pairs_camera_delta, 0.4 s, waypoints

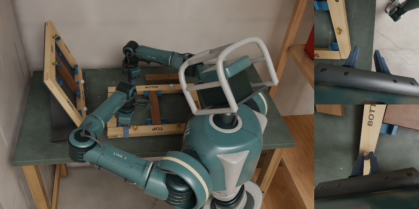R -126 -100 1735, -3 74 67, 48 60 -63, 16. L -121 105 1413, -3 74 67, -10 66 -74, 40. Base. Camera 1149, 4 -74 -67

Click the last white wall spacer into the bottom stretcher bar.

R: position x=+0 y=+6 z=+5 grip=-16 | L: position x=+0 y=+0 z=+0 | base forward=+0 left=+0 turn_left=+0.0
